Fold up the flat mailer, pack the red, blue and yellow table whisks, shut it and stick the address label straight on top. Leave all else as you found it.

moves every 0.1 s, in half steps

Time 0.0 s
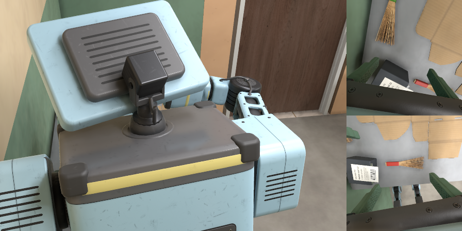C537 R478708494501600501596499529110e554662496 L426733513500600499596500529110e433704441

hold
hold
B499498501
B498495503
B497492505
B496490507
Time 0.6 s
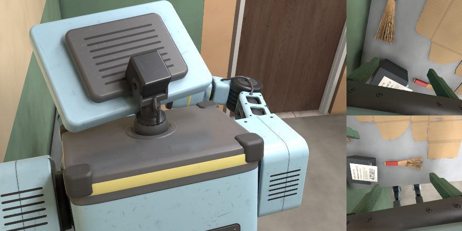C537 R480708494501600501595499530110e555662497 L427733512500600499595500530110e435704441

B495488508
B494486509
B494484510
B493482512
B492479514
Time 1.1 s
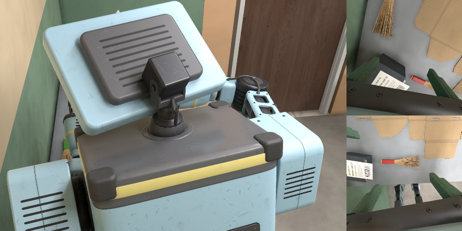C537 R484708493501600501594499534110e560662498 L431734509500600499594500534110e441704438

B491477515
B490475516
B489473517
B489471519
B488470520
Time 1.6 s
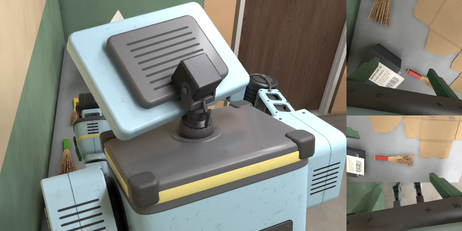C537 R493708491501600501592499540110e568662501 L439733504500600499592500540110e453704433

B488469520
B487467521
B486465522
B486464523
B486463524
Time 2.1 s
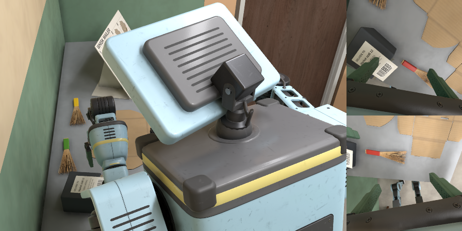C537 R504707489501600501588499547110e577662505 L449733498500600499588500547110e468704429

B485462525
B485461526
B485460526
B485460526
B484459526
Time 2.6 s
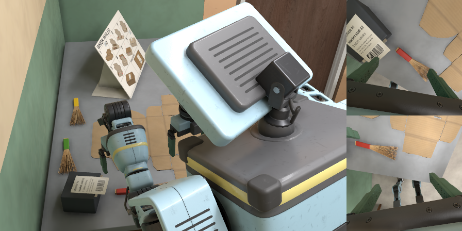C537 R517708489500600501583499555110e588662512 L461733492500600499583500556110e487704425

B484459526
B484459527
B484459527
B484458527
B484459526
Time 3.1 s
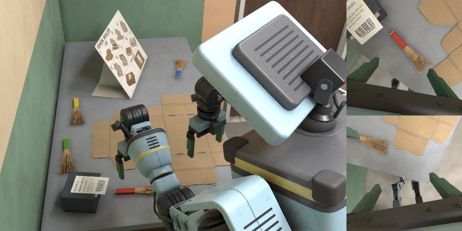C537 R531708489500600501577499563110e599662519 L475733486500600499577500564110e507704423

B485459526
B485460526
B485460526
B485461525
B485462525
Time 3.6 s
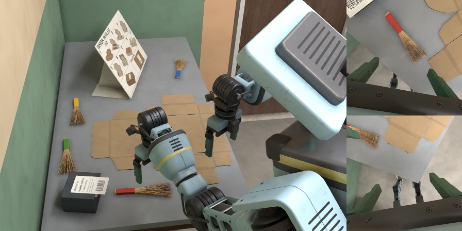C537 R544708491500600501571499570110e609662528 L488733483500600499571500571110e527704423

B486464524
B486465523
B487466522
B487467521
B488468520
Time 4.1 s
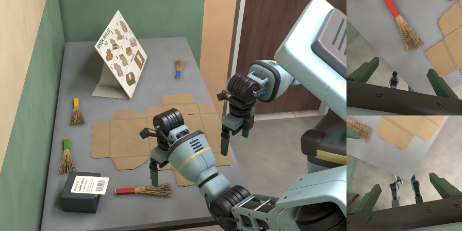C537 R554708494500600501565499576110e616662536 L500733481500600499564500577110e544704424

B488470519
B489472518
B490474517
B491476516
B491478515
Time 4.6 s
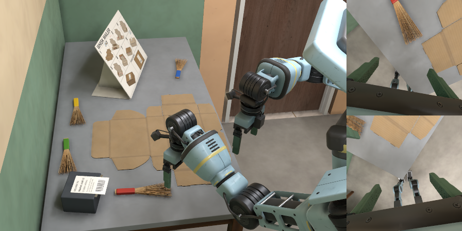C537 R563708497500600501560499580110e622662543 L509733480500600499559500581110e557704427

B492480513
B493482512
B493484510
B494486509
B495489507
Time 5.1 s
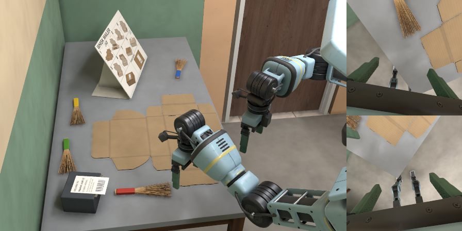C537 R568708498500600501556499583110e626662547 L515733480500600499556500583110e565704428

B497491506
B498494504
B498496503
hold
B500499501
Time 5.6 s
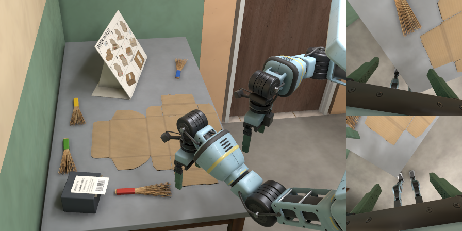C537 R569708499500600501555499583110e627662549 L517733480500600499555500583110e568704429

B501497501
B502495503
B502492504
B503490506
B504488507
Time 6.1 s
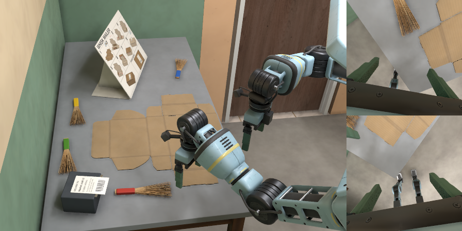C537 R569707501500600501554499584110e626662551 L517733482500600500554500584110e569704431

B504486508
B505484509
B505482511
B506480512
B507478513
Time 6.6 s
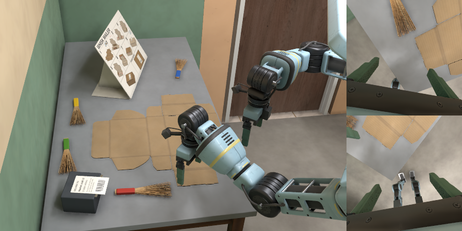C537 R569707507500600501551499586110e624662559 L517733486500600500551500586110e571704437

B507477514
B508475515
B508473516
B509471517
B509470518
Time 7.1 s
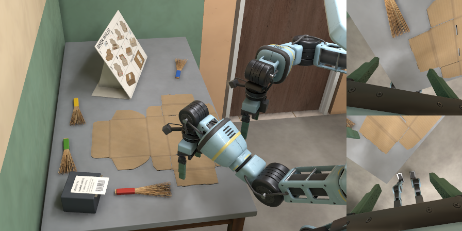C537 R568708517500600501546499589110e620662572 L518733492500600500545500589110e575704446

B510468519
B510467520
B511466520
B511464521
B512463522
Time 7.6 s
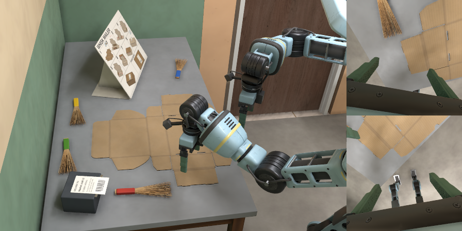C537 R567708529500600501539499592110e615662587 L519733501500600500538500592110e578704459

B512462523
B512462523
B512461523
B512461523
B513460524
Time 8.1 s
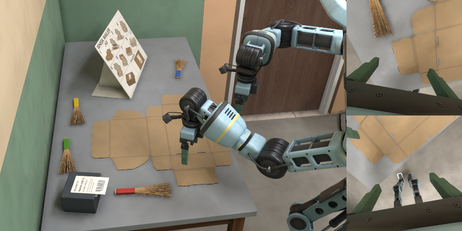C537 R564708543500600501531499595110e607662605 L518733510500600500530500595110e582704474

B513460524
B513459524
B513459524
B513459525
B513459525
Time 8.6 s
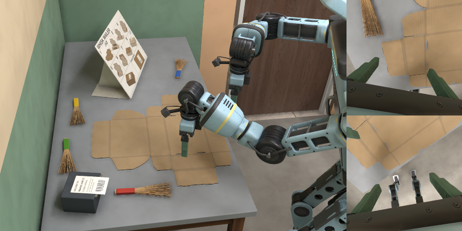C537 R559708557500600501522499598110e596662622 L517733520500600500521500598110e583704490

B513460524
B512460523
B512460523
B512461524
B512462523
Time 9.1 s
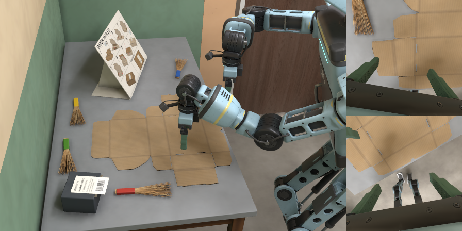C537 R554708570500600501513499599110e585662638 L515733530500600500513500599110e584704505

B512462522
B512463522
B511465521
B511466520
B510467520
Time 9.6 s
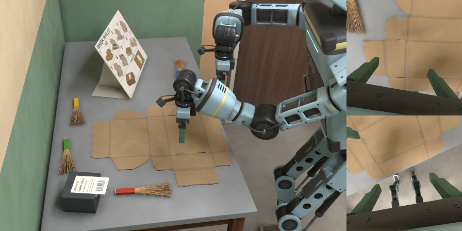C537 R548708581500600501505499600110e573662652 L512733538500600500505500600110e583704519

B510468519
B509469518
B509471517
B509473517
B508475515
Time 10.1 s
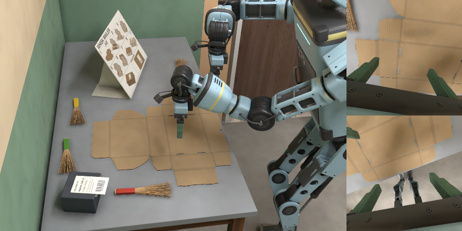C537 R543708590500600501499499600110e563662663 L510733545500600500498500600110e581704531

B507476514
B507478513
B506480512
B505482511
B505484510
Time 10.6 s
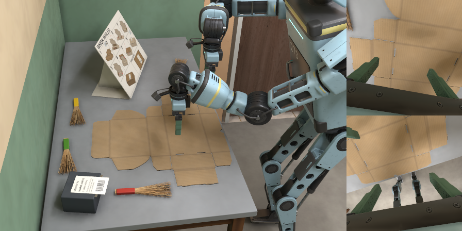C537 R538708596500600501494499600110e555662670 L508734549501600500494500600110e580704539

B504486508
B504488507
B503490506
B502492505
B501495503
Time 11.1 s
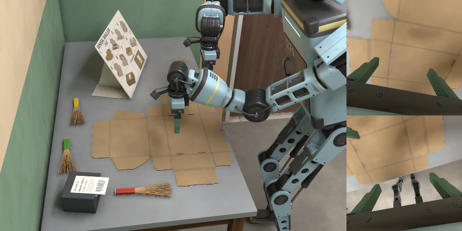C537 R536708599500600501492499600110e551662674 L507734552501600500491500600110e579704543

B501497502
hold
hold
hold
hold
R501498540500498500460 L500500500500500500473
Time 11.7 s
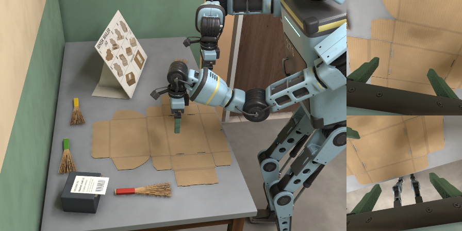C537 R536708599500600501492499600110e550662674 L507733552501600500491500600110e579704544

R502496582500496500460 L500500500500500500460
R503496602498496499460 L501500503500500500460
R502496599498496499460 L501500503500500500460
R501496586500496500460 L500500500500500500460
R502496574502498501460 L499500497500500500460
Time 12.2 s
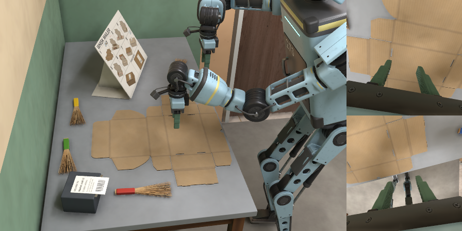C537 R537707623500600500488500599044e559661696 L507734552501600500491500600050e579704544

R503498563501498498460 L499500497500500500460
R501498554501498498470 L500500500500500500465
R500498532
R499500512
hold
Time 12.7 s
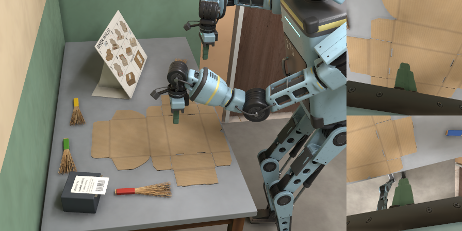C537 R537706634500600500487500599000e565661705 L507733552501600500491500600000e579704544

hold
hold
L498496499499500502500
L493488495499500504500
L484478491497500508500e491494484
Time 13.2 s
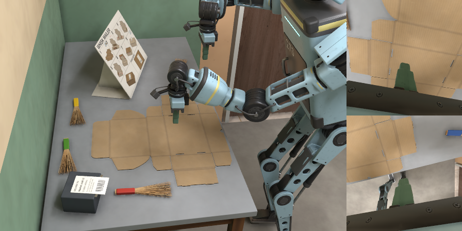C537 R537706634500600500487500599000e565661705 L506732551499600499491500600000e579704544

L477466487498502510500e487490474
L473454483495502514500e483486469
L470442484495504518500e482484463
L468434483494506520500e480480455
L469426481492506521500e478474448
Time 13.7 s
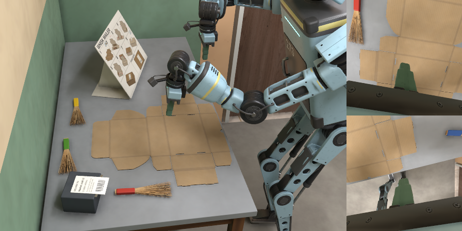C537 R537706634500600500487500599000e565661705 L499719547485599495494504600000e574700535

L474422482492508521500e478470441
L480420484492510521500e478466436
L482420487491510523500e479460432
L485418497490512525500e480452430
L487418508492514526500e483446430
